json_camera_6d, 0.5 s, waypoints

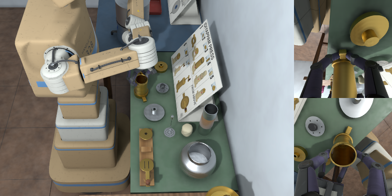R -27 -85 1455, -4 59 81, -76 51 -41, 53, tips 0 -35 146, 0 35 146. L -47 -74 1551, 14 90 41, 94 -25 22, 11, tips 0 14 145, 0 -14 146. Base. Camera 1219, 3 -59 -80
{"right": {"position": [-0.027, -0.085, 1.455], "rotation": [0.654, 0.624, -0.428, -0.755, 0.511, -0.410], "gripper": 0.053, "thumb": [0.000, -0.035, 0.146], "index": [0.000, 0.035, 0.146]}, "left": {"position": [-0.047, -0.074, 1.551], "rotation": [-0.299, -0.352, 0.887, 0.943, -0.250, 0.219], "gripper": 0.011, "thumb": [0.000, 0.014, 0.145], "index": [0.000, -0.014, 0.146]}, "base": [0.000, 0.000, 0.000]}

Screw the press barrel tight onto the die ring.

{"right": {"position": [-0.026, -0.085, 1.454], "rotation": [-0.364, 0.748, -0.554, -0.931, -0.316, 0.185], "gripper": 0.038, "thumb": [0.000, -0.012, 0.140], "index": [0.000, 0.001, 0.135]}, "left": {"position": [-0.048, -0.073, 1.551], "rotation": [-0.299, -0.354, 0.886, 0.943, -0.248, 0.220], "gripper": 0.000, "thumb": [0.000, -0.012, 0.131], "index": [0.000, 0.022, 0.124]}, "base": [0.000, 0.000, 0.000]}
